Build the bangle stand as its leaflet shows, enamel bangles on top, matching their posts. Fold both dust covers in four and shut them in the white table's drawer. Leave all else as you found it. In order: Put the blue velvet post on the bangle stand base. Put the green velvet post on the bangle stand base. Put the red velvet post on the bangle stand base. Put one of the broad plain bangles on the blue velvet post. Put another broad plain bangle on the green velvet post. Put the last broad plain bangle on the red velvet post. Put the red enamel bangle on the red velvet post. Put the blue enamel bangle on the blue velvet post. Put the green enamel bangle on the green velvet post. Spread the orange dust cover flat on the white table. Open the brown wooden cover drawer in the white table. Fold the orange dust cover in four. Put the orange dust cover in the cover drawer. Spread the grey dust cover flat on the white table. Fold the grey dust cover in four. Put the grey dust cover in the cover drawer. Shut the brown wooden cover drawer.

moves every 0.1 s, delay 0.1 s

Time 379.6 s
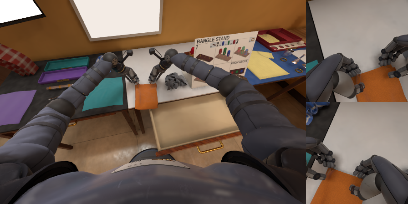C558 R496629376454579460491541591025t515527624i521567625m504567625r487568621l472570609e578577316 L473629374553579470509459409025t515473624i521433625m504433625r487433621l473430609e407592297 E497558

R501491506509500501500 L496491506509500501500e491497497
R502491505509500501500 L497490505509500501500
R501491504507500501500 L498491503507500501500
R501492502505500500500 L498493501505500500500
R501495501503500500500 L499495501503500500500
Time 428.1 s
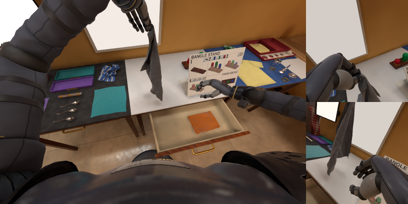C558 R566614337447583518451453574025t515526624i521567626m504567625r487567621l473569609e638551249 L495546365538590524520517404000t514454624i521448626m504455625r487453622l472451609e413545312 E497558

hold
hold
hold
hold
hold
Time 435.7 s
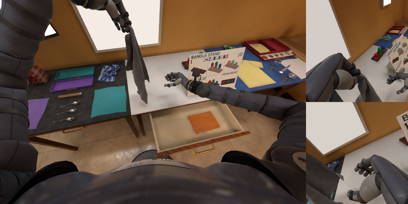C558 R521617362410542513514500599052t515513624i521580626m504580625r487580621l472583609e621576284 L475547364546589502469518407000t514454623i522448626m504455625r487453622l472451609e393555301 E497558

hold
hold
hold
hold
hold
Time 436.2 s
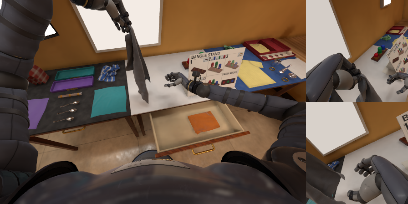C558 R521617362410542513514500599052t515513624i521580626m504580625r487580621l472583609e621576284 L475547364546589502469518407000t514454623i522448626m504455625r487453622l472451609e393555301 E497558

hold
hold
hold
hold
hold
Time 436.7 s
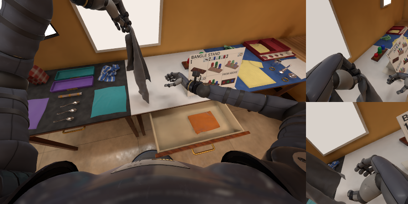C558 R521617362410542513514500599052t515513624i521580626m504580625r487580621l472583609e621576284 L475547364546589502469518407000t514454623i522448626m504455625r487453622l472451609e393555301 E497558

hold
hold
hold
hold
hold
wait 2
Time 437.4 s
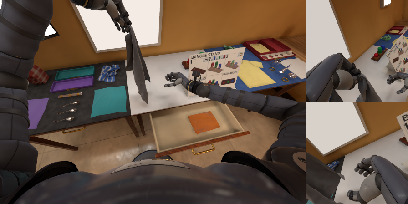C558 R521617362410542513514500599052t515513624i521580626m504580625r487580621l472583609e621576284 L475547364546589502469518407000t514454623i522448626m504455625r487453622l472451609e393555301 E497558

hold
hold
hold
hold
hold
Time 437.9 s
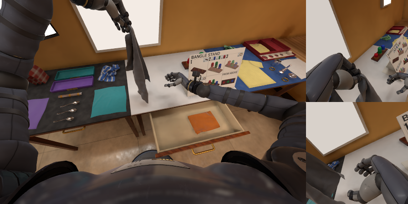C558 R521617362410542513514500599052t515513624i521580626m504580625r487580621l472583609e621576284 L475547364546589502469518407000t514454623i522448626m504455625r487453622l472451609e393555301 E497558

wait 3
R499500500500501500500t500501500i500499500m500499500r500499500l500499500
R496502502501502502500t501504500i500498500r500497500l500497500e496513498
R492504505501503504500t501513498i500493499m500497499e492524496
R489507507501505505500t500504500i500498500m500499500e487532495
R485508509502507506500t501511498i500493499m500495499e482539493
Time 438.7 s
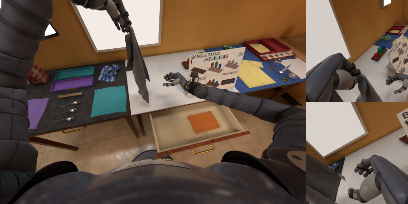C558 R518618364409537517518499598040t515522624i521575625m504578625r487578621l472580609e618585283 L475546364546589502469518407000t514454623i522448626m504455625r487453622l472451609e393555301 E497558

R484509509502507507500t500494501i500502501m500499501e477543491
R483508509502507507500i500502500
R483508509502508507500
R482507508502508508500
R482506507502507508500e464540484
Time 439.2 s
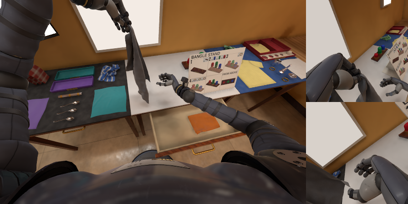C558 R508622369408524531532499595045t515516625i521577625m504577626r487578621l472580609e603607278 L475546364546589502469518407000t514454623i522448626m504455625r487453622l472451609e393555301 E497558

R482506508502507506500e462535485
R482506508501505504500e469522495
R481505508
R481504508
R481503507
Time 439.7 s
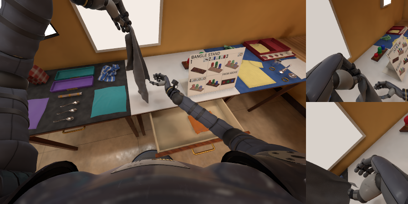C558 R497625375409517538538500592046t515516625i521577625m504577626r487578621l472580609e587618276 L475546364546589502469518407000t514454623i522448626m504455625r487453622l472451609e393555301 E497558

R483503506
R485502505
R488501504
R492501503
hold
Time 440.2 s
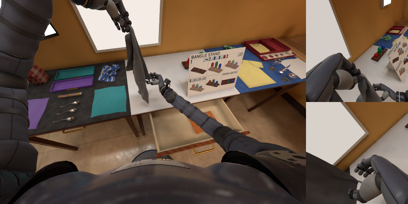C558 R491626377409517538538500592046t515516625i521577625m504577626r487578621l472580609e580620279 L475546364546589502469518407000t514454623i522448626m504455625r487453622l472451609e393555301 E497558

hold
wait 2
Rt500505500i500496500m500495500r500496500l500496500
Rt500506500i500495500m500494500r500495500l500495500
Rm500494500l500495500
Rt500505500i500495500m500494500r500495500l500495500
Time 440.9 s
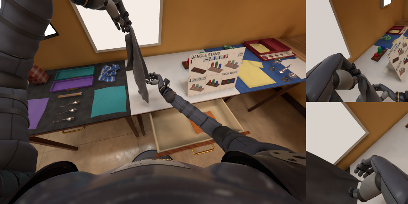C558 R491626377409517538538500592036t515521625i521572625m504572626r487573621l472575609e580620279 L475546364546589502469518407000t514454623i522448626m504455625r487453622l472451609e393555301 E497558

Rt500504500i500496500m500494500r500496500l500495500
Rt500504500i500496500m500494500r500496500l500495500
Rt500505500i500495500m500494500r500496500l500495500
Rt500505500m500494500r500496500l500495500
Rt500505500i500495500m500494500r500496500l500495500
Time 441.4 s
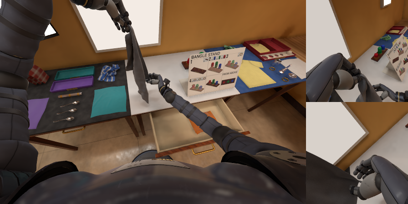C558 R491626377409517538538500592021t516528625i521566625m504562626r487567621l472567609e580620279 L475546364546589502469518407000t514454623i522448626m504455625r487453622l472451609e393555301 E497558

Rt499505500i500495500m500494500r500496500l500495500
Rt499505500i500495500m500494499r500496500l500495500
Rt500505500i500495500m500494499r500496500l500495500
Rt500505500i500495500m500494500r500496500l500495500
Rt500505500i500495500m500495500r500496500l501495500
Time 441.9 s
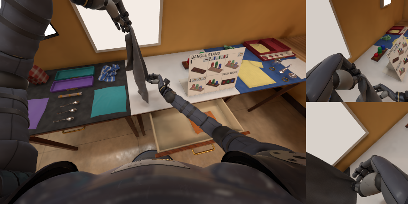C558 R491626377409517538538500592005t515535625i521558625m504553625r487561621l472559609e580620279 L475546364546589502469518407000t514454623i522448626m504455625r487453622l472451609e393555301 E497558

Rt500505500i500495500m500495500r500496500l501495500
Rt500506500i500495500m500495500r500495500l500495500
Rt500506500i500494500r500495500l500495500
Rt500507499i500494499r500495500l500495500
Rt500508499i500493498r500495500l500496500
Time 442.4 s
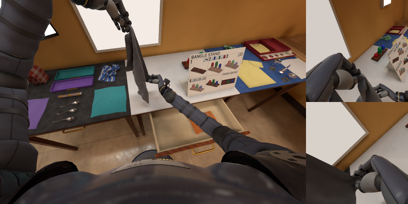C558 R491626377409517538538500592000t515539626i521553626m504549627r487554621l472552609e580620279 L475546364546589502469518407000t514454623i522448626m504455625r487453622l472451609e393555301 E497558

Rt501512496i499493498m501496498r500493500
Rt503528487i498485493m501491495
Rt506542476i497476489m501487492
Rt506545472i497475487m501486491
Rt506543473
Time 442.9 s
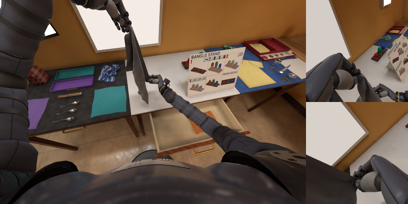C558 R491626377409517538538500592000t515542625i521551626m505548626r487547621l472549609e580620279 L475546364546589502469518407000t514454623i522448626m504455625r487453622l472451609e393555301 E497558

hold
hold
hold
Rt506542474
hold
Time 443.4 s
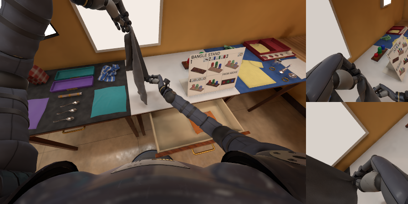C558 R491626377409517538538500592000t515542625i521551626m505548626r487547621l472549609e580619279 L475546364546589502469518407000t514454623i522448626m504455625r487453622l472451609e393555301 E497558

hold
hold
hold
hold
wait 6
R504495498500500499500 L499499501500501501500
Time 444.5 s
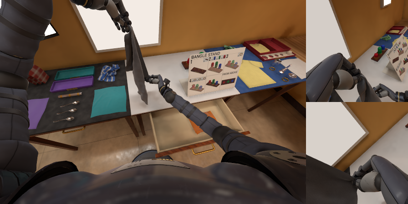C558 R491626377409517538538500592000t515542625i521551626m505548626r487547621l472549609e580619279 L475546364546589502469518407000t514454623i522448626m504455625r487453622l472451609e393555301 E497558

R509490496499500497500 L498497502501502502500
R514484494498500496500 L498496504503502503500
R517481491498500495500 L497496506504502503500
R517479490498500495500e531476509 L497497507504503503500
R515478490498500494500 L496497507504503503500
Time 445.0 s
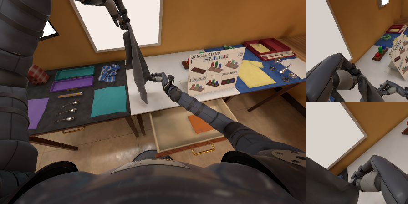C558 R498618373411525538539500592000t515542625i521551626m505548626r487547621l472549609e593611283 L473545367541591505464521409000t514454623i522448626m504455625r487453622l472451609e393554302 E497558

R513478489498500494500 L495497507505503504500
R512478488498500494500 L495498508505504504500
R511477488498500494500 L496498509504504504500
R510477488497500494500e518476508 L496498510504503504500
R508476487497500494500e516476509 L495499510505503504500
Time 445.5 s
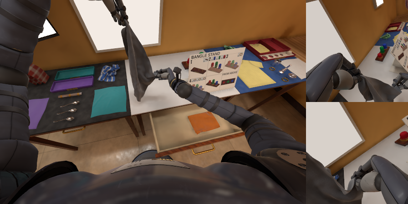C558 R505606367415537537539500592000t515542625i521551626m505548626r487547621l472549609e605598286 L471544372535593510457526414000t514454623i522448626m504455625r487453622l472451609e395552303 E497558

R505475486497500493500 L494500510505503504500
R502475485497500493500 L494500510506504504500
R500476485497500493500 L494500510506505504500
R498476485497499493500 L495501511506505505500
R496476485498499493500 L495502511506504505500
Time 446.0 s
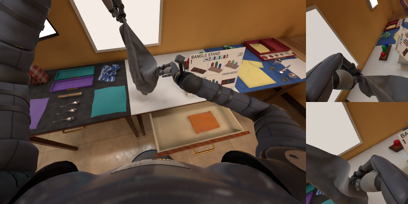C558 R507593358421550534540500592000t515543625i522551626m505549626r487547621l472549609e608588292 L467544378528594518447531421000t514454623i522448626m504455625r487453622l472451609e396552303 E497558

R494477484498500493500e493484517 L495503511506504505500
R491477484497500493500 L494504511506504505500
R490478484497500493500 L494504511506504505500
R489478484497500493500 L494505511506504504500
R488479484497500493500 L495505511506504504500
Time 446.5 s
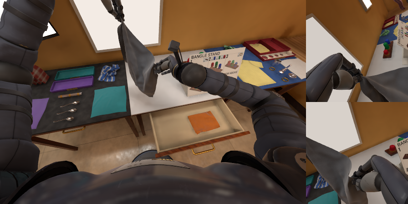C558 R502581349428562532540499592000t515543624i522551626m505549626r487547621l472549609e602581302 L464546385521594527438534429000t514454623i522448626m504455625r487453622l472451609e397553304 E497558

R487480485497500493500 L494505512506504505500
R486480485497500493500 L494506512506504505500
R485480485497500493500e472479523 L494506512506505505500
R484482486497500493500 L494506513507505506500
R483483486497501492500 L494506513507505506500
